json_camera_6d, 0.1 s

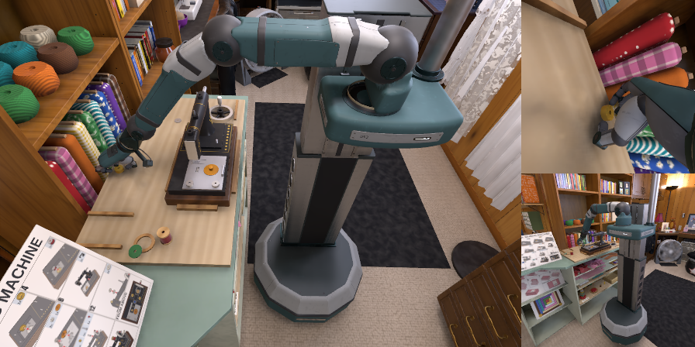R -467 -12 953, -16 38 91, -94 21 -26, 24, tips 16 20 107, 17 74 108, 6 43 74. Base. Camera 1606, 2 -66 -75
{"arm": {"position": [-0.467, -0.012, 0.953], "rotation": [0.295, 0.898, -0.326, -0.942, 0.215, -0.259], "gripper": 0.024, "thumb": [0.016, 0.020, 0.107], "index": [0.017, 0.074, 0.108], "middle": [0.006, 0.043, 0.074]}, "base": [0.000, 0.000, 0.000]}

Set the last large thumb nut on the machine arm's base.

{"arm": {"position": [-0.467, -0.012, 0.953], "rotation": [0.294, 0.899, -0.325, -0.942, 0.214, -0.259], "gripper": 0.023, "thumb": [0.016, 0.022, 0.106], "index": [0.017, 0.071, 0.108], "middle": [0.006, 0.043, 0.074]}, "base": [0.000, 0.000, 0.000]}
